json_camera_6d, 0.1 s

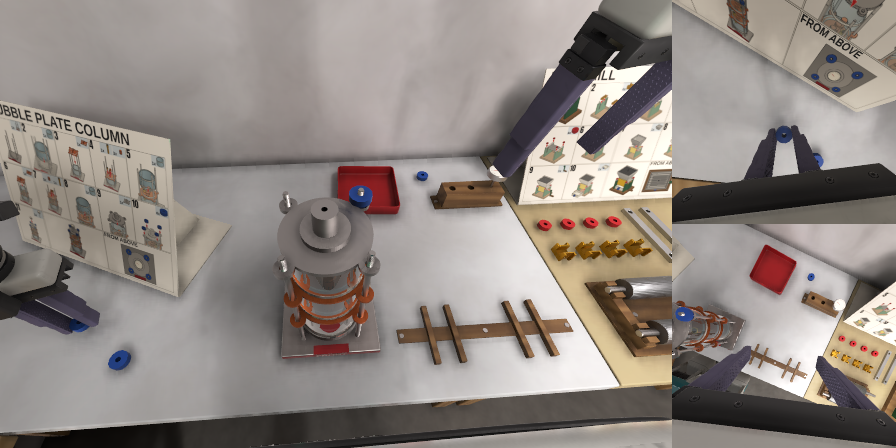R 255 -86 333, -5 52 85, 94 -26 21, 120. L -442 167 484, 0 63 78, 94 -26 21, 28. Base. Head -4 51. Camera 522, 0 -63 -78
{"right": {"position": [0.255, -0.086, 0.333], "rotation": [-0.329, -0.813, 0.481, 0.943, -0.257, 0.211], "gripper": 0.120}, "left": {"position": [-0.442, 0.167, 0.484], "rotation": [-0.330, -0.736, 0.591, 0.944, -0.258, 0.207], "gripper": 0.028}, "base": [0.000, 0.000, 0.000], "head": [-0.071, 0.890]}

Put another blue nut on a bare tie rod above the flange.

{"right": {"position": [0.256, -0.086, 0.333], "rotation": [-0.329, -0.813, 0.481, 0.943, -0.257, 0.211], "gripper": 0.120}, "left": {"position": [-0.420, 0.142, 0.450], "rotation": [-0.363, -0.727, 0.583, 0.932, -0.283, 0.228], "gripper": 0.015}, "base": [0.000, 0.000, 0.000], "head": [-0.071, 0.890]}
